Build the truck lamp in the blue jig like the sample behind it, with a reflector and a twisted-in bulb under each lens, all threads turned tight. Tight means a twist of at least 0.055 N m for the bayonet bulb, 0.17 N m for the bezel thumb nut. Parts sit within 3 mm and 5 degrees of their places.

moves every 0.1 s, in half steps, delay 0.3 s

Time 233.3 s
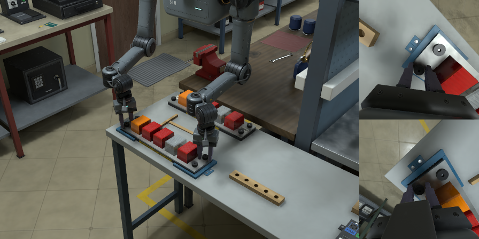C534 R436783652500600500595500531032e454718728 L523783592500600500403500525032e560720662

hold
hold
hold
hold
R501500502500508500494 L500500500500508500500
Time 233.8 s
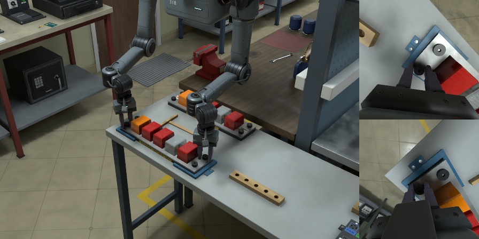C534 R436783652500600500595500531023e454718728 L522782592500600500403500525024e560720662

R501500502500546500500 L500500500500546500493
R500500500500588500500 L500500500500586500500
R500500500500606500500 L500500500500606500500
R500500500500610500500 L500500500500610500500
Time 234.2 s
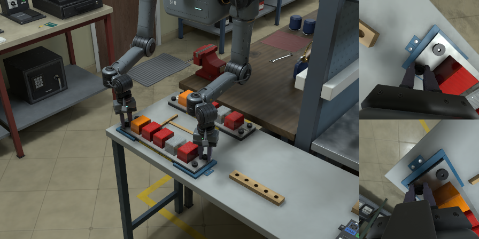C534 R436783652500600500597500524022e455718729 L522782592501600500405501532024e561720663

R500500500500612500500 L500500500499610498500
R500500500500610500500 L501500502501608497500
R501500502500610500500 L501500502502608499500
R501498502500610500500 L501500502502608499500
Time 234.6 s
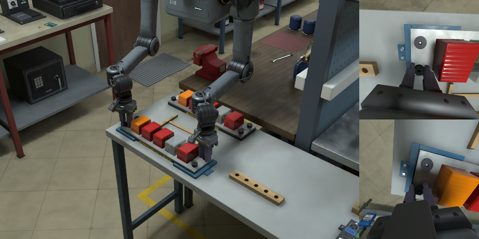C534 R436783652500600500585500448022e460719733 L522783592501600499457501590024e564719667

R501498502500610500500 L501500502502608499500
R500498500500610500500 L501500502502608499500
R500498500500610500500 L501500502502608499500
R500498500500608500500 L501500502502608499500
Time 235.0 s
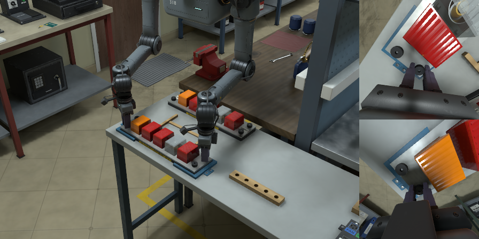C534 R436783652500600500518500402022e462720737 L522783592501600499537501593024e566719670

R500498500500608500500 L500500500502608499500
R500498500500608500500 L500500500501608497500
R500498500500608500500 L500500500501608497500
R500498500500608500500 L500500500501608497500
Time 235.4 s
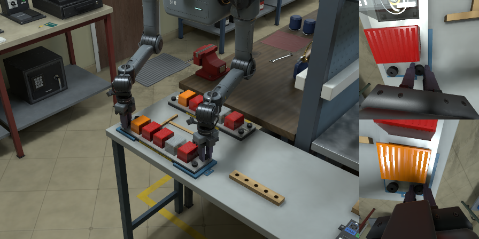C534 R436783652500600500439500421022e463720738 L522783592500600498594500535024e566719672

R500498500500608500500 L502500499501610497500
R500498500500608500500 L502500499502610496500
R499498498500608500500 L502500499501608497500
R499498498500608500500e499498479 L502498499501608497500e495502477
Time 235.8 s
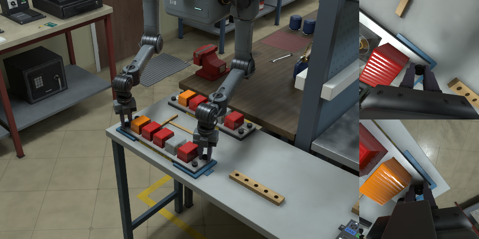C534 R436783652500600500400500491022e463720738 L522783592500600498589500454024e565719671

R500498500500610500500 L502498499501608497500
R502498499500610500500 L502498496501608497500
R500498500500608500500 L502498496499608498500
R499498498500608500500 L502498496499608498500
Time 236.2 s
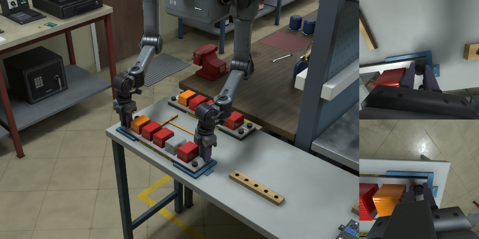C534 R436783652500600500427500568022e463719734 L522783592500600499525499403024e563719667

R499498498500608500500 L502498496501608497500
R500498500500608500500 L502498496501608497500e495500484
R500498500500608500500e500498488 L502498496502608499500e496500498
R500498500500608500500e494500502 L502498499502608499500e497500502
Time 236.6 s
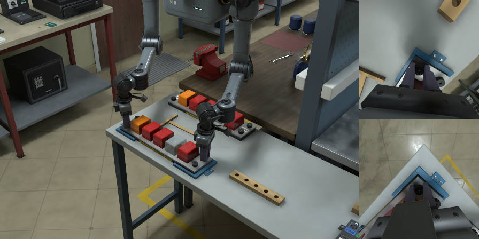C534 R436783652500600500501500600022e464719728 L522783592500600499446499416024e562719662

R498498501500608500500e495502503 L501498497501610497500e497500499
R498498501500608500500e495502503 L501498497501610497500e496500498
R500498500500608500500e496500501 L501498497501608497500e499500498
R500498500500610500500e497500499 L501498497501608497500e498500501
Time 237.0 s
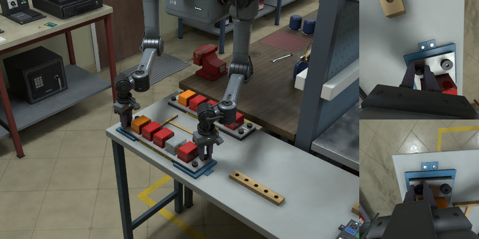C534 R436783652500600500574500567022e465719726 L522783592500600500401500483024e562720662

R500498500500610500500e496500501 L501498497501608497500e498500497
R500498500500600500500e497500502 L501498497502602499500
R500498500500562500500 L499498498500564500500
R500498500500522500500 L499498498500522500500
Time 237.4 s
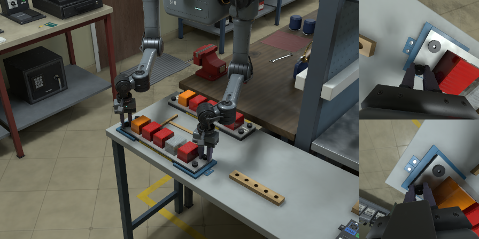C534 R436783652500600500599500490022e465719726 L522783592501600500421501561024e561720662

hold
hold
hold
hold
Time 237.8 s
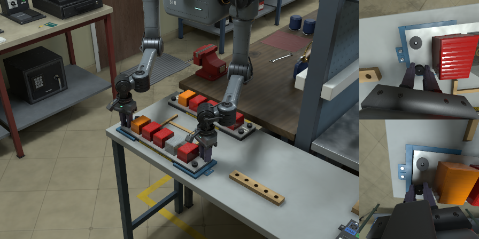C534 R436783652500600500588500453022e465718726 L522783592501600500450501587024e561719659

hold
L500496500
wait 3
R500498500500500500510 L499498498500500500510
L499498498500500500508
hold
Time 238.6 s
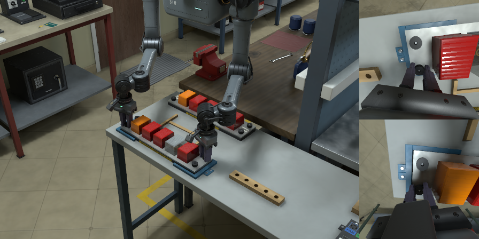C534 R436783652500600500589500453022e465718726 L522783592501600500450501587024e561719660

hold
L502496499
hold
R500500500500476500500 L501500502500476500500
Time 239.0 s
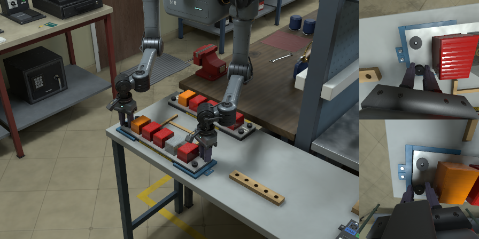C534 R436783652500600500588500453032e465718726 L522782592501600500450501587034e561719660

R500500500500432500500 L500500500500432500500
R498500501500400500500 L498502501500402500500
R498500501500392500500 L499502503498392501500
R500498500500392500500 L501500502497392499500
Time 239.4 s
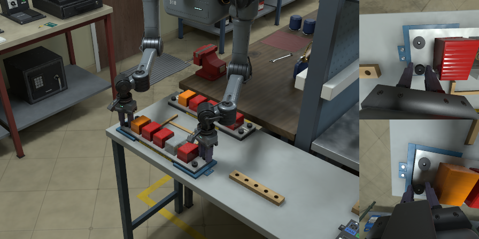C534 R436783652500600500597500476032e464719728 L523782591501600500431501572032e560720662

R500500500500392500500 L501500502498392501500
R500500500500392500500 L498500501498392501500
R500498500499392498500 L500500500498392501500
R500500500499392498500 L501498497498392501500
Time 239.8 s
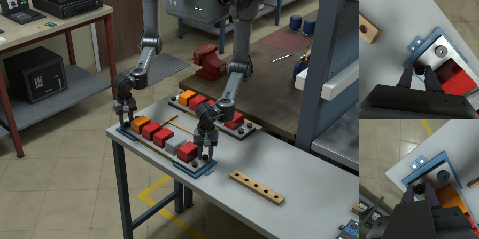C534 R436783652500600500583500556032e463719734 L522782592500600500400500498032e562720667

R500500500500392500500 L500500500500392500500
R500500500500392500500 L500500500500392500500
R500500500500392500500 L499498498498392501500
R502500499499392498500 L500500500497392499500
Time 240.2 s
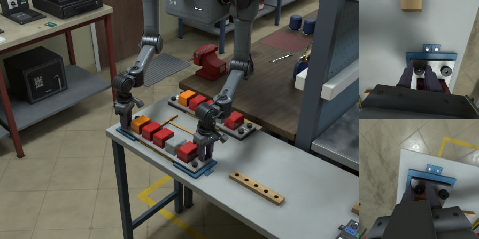C534 R436783652500600500515500599032e463720737 L523782592500600500435500424032e564719670

R500500500499392498500 L501500502500392500500
R500500500500392500500 L500500500500392500500
R500500500500392500500 L497500499498392501500
R499498498500392500500 L500500500498392501500
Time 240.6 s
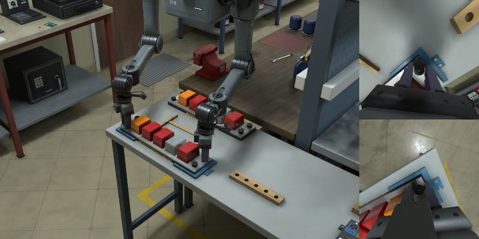C534 R436783652500600500437500577032e464720738 L523782592500600499512499401032e566719672

R502498499500392500500 L500500500500392500500
R500500500500392500500 L500500500500392500500
R500500500500392500500 L500498500498392501500e495502482
R500500500500392500500e486498478 L502500499498392501500
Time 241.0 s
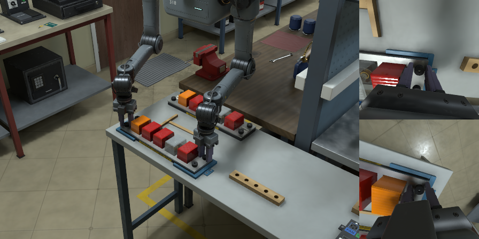C534 R436782652500600500400500505032e463720737 L522782592500600499581499442032e566719671

R497500499500392500500 L500500500500392500500
R499500498500392500500 L499500498500392500500
R500500500502392499500 L500500500500390500500
R501500502502392499500 L500500500500392500500
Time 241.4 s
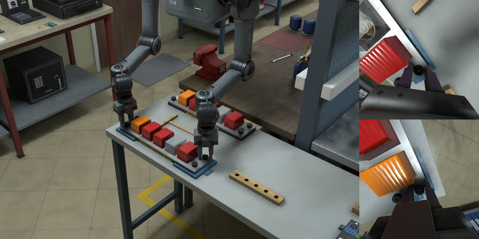C534 R436782652500600500429499430032e460719733 L522782592500600499598500521032e564719667

R500500500500392500500e487498487 L500500500500392500500
R500500500500392500500e493500497 L500500500500392500500e495500492
R501502502500392500500e500500500 L501500502500392500500e500500500
R503500501500392500500e503500501 L503500501500392500500e500500500
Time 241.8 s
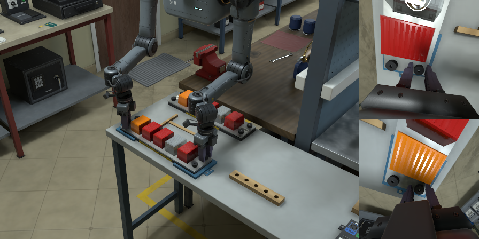C534 R436782652500600500504500400032e456719729 L522782592501600499550500587032e561720662

R500500500500392500500e503502501 L499500498498392501500e500500500
R500500500500392500500e503500501 L499500498498392501500e501500502
R500500500500392500500e503500501 L500500500498390501500e500500500
R500500500500390500500e499500498 L501500502500390500500e499500498
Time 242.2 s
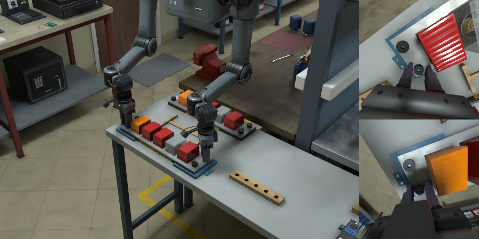C534 R436782652500600500576500435032e456719729 L522782592501600499470501595032e561720662

R500500500500390500500e492498495 L500500500500392500500e500500500
R500500500500416500500e493498497 L499500498500416500500
R500500500500460500500 L500500500500460500500e499500503
L500500500500490500500
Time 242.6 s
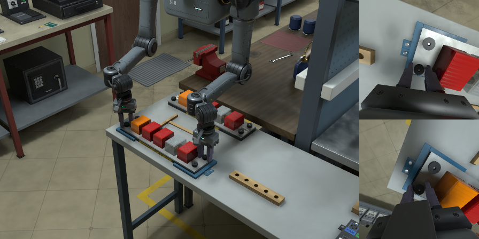C534 R436783652500600500599500513032e455718729 L522782592501600500409501542032e561720662

hold
hold
R499500498500500500485 L498498501500502500486
R500500500
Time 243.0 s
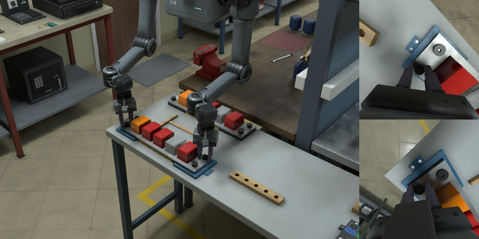C534 R436783652500600500595500531032e455718729 L523782592501600500403501525032e561719662

L500500500
hold
hold
hold
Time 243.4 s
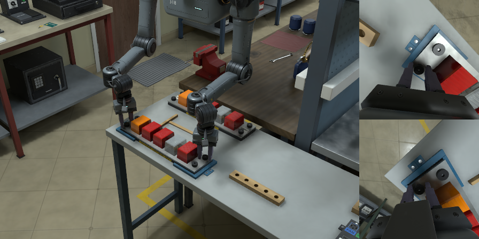C534 R436783652500600500595500531032e455718729 L522782592501600500403501526025e561719662

R500500500500526500500 L500500500500524500500
R500500500500570500494 L500500500500568500493
R500500500500598500500 L500500500500598500500
R500500500500608500500 L500500500500608500500
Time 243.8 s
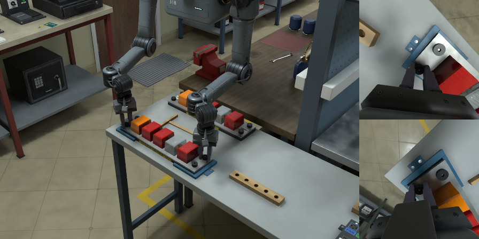C534 R436783652500600500597500523022e456718729 L522782592501600500405501533024e561719662

R500500500500610500500 L500500500502610499500
R500500500500610500500 L500500500502610499500
R500500500500610500500 L500500500502608499500
R500500500500610500500 L501500502502608499500
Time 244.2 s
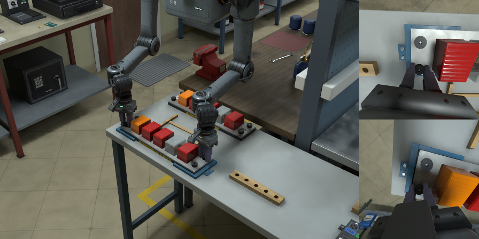C534 R436783652500600500585500447022e460719733 L522782592501600499457501590024e564719666

R500500500500608500500 L501500502502608499500
R501500502500608500500 L501500502502608499500
R501498502500608500500 L501500502502608499500
R501498502500608500500 L501500502502608499500
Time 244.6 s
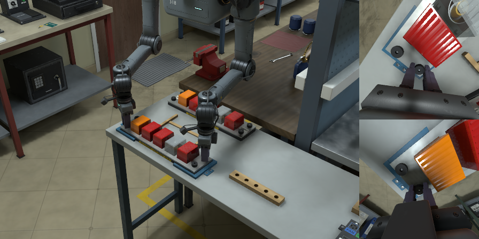C534 R436783652500600500518500402022e462719736 L522782592501600499537501593024e566719669

R500498500500608500500 L501500502502610499500
R500498500500608500500 L501500502501608497500
R500498500500608500500 L501500502501608497500
R500498500500608500500 L500500500502608496500
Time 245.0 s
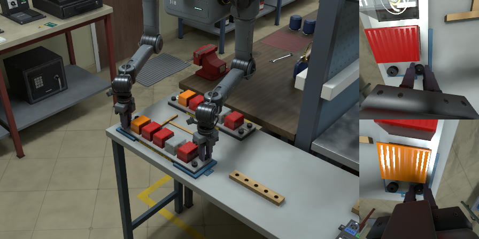C534 R436783652500600500440500420022e463719738 L522782592500600498594500534024e566719672

R500498500500610500500 L502500499502608496500
R502498499500608500500 L502500499501608497500
R500498500500608500500 L502500499501608497500
R499498498500608500500 L502500499501608497500
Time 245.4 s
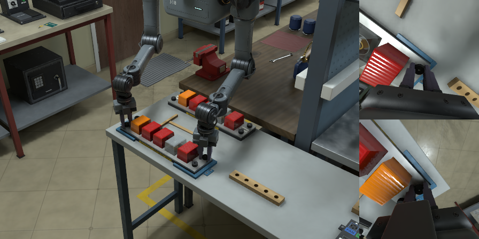C534 R436783652500600500400500492022e463719738 L522782592500600499589499454024e565719671

R499498498500608500500e499500477 L502500499501608497500
R499498498500608500500 L503500498501608497500
R499498498500608500500 L502500496501608497500e488502470
R500498500500608500500 L502498496501608497500
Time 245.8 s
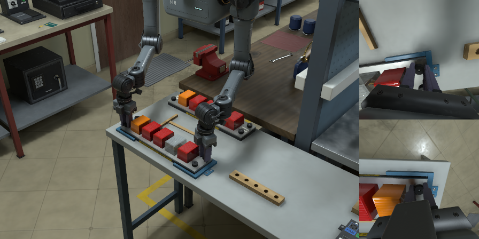C534 R436783652500600500427500568022e463719734 L522782592500600499526499403023e564719669

R499498498500608500500 L502498496501608497500
R500498500500610500500 L502498496502608499500e495500482
R500498500500610500500e505496485 L502498496502608499500e499498491
R500498500500608500500e500500500 L502498496502608499500e498500497
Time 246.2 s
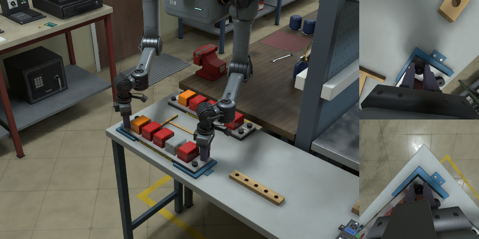C534 R436783652500600500500500600022e464719729 L522782592500600499446500416023e561720663

R498498501500608500500e495502503 L501498497502608499504e496502501
R498498501500608500500e495502503 L501498497501610497500e497502499
R498498501500608500500e497502499 L501498497501610497500e498500497
R498498501500608500500e497500499 L499498496502608499500e499500498
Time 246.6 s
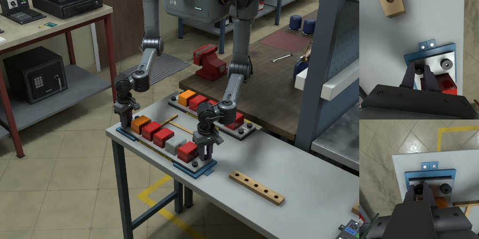C534 R436783652500600500575500567022e465718726 L522782592500600500401500483023e561719662

R498498501500608500500e497500502 L499498496502608499500e501500497
R498498501500608500500e495502503 L501498497499608498500e500500493
R498498501500584500500e493502504 L501498497499584498500
R500498500500540500500 L499498498500540500500
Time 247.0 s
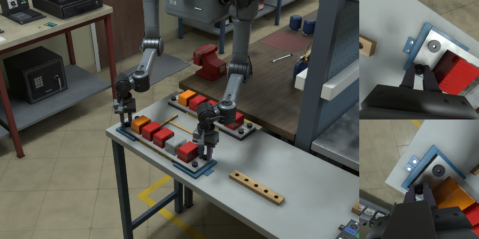C534 R436783652500600500599500490022e465718726 L522782592501600500421500562023e561719662

hold
hold
hold
hold
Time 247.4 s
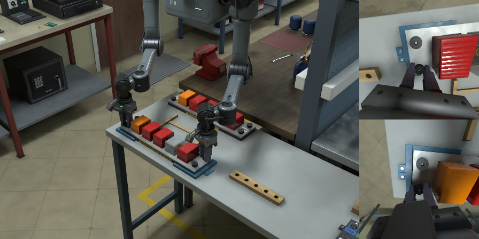C534 R436783652500600500588500453022e465719726 L522782592500600500450501587023e561720660

R500496500
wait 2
R500496500500500500510 L501498497499500498510
L501498497499500498508
L502498499
L502498499500500500500
hold
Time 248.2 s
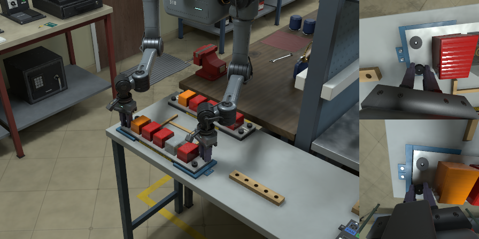C534 R436783652500600500588500453022e465719726 L522782592501600499450501587023e561720660

hold
R498500501500476500500 L498502501500476500500
R500500500500432500500 L500500500500432500500
R500500500500400500500 L499500503500400500500
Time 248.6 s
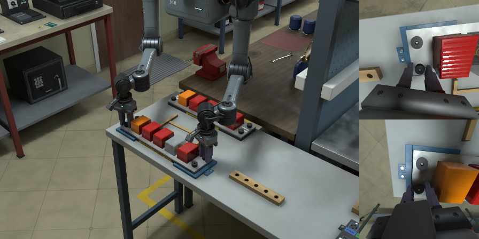C534 R436782652500600500588500453032e464719727 L522782592501600499450501587031e561720660

R501500502500392500500 L499500503498392501500
R500500500500392500500 L500500500498392501500
R500500500500392500500 L500500500498392501500
R500498500500392500500 L500500500498392501500
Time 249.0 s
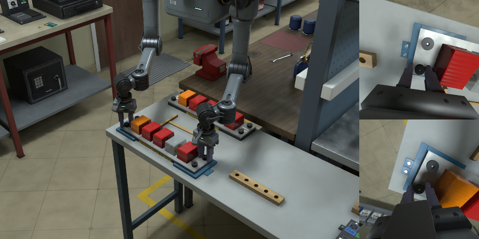C534 R436782652500600500600500507032e463719732 L522782592501600500412501547031e561720665

R500500500500392500500 L500500500498392501500
R500500500499392498500 L500500500498392501500
R500500500499392498500 L500500500500392500500
R500500500500392500500 L500498500500392500500
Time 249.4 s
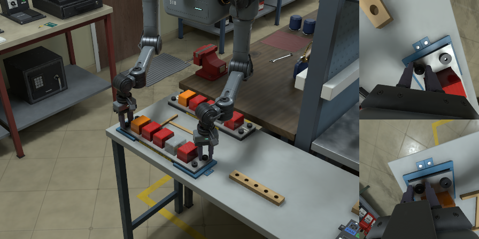C534 R436782652500600501562500578032e463720736 L522782592500600500406500467031e563719669

R499500498500392500500 L500498500498392501500
R500500500500392500500 L500500500497392499500
R502500499499392498500 L500500500500392500500
R500500500499392498500 L500500500500392500500
